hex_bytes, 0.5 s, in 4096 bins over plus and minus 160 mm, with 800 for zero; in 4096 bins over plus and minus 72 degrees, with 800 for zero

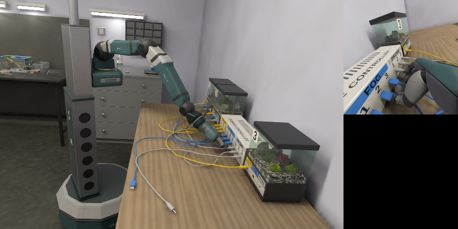R 276 462 896, 79 60 11, 7 9 -99, 10, tips 18 29 106, 17 65 108, 6 44 74. Base. Camera 491, 3 35 94, 100 -8 0

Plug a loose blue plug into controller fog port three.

800800800800800800FC6804838802813783800800800800800800800
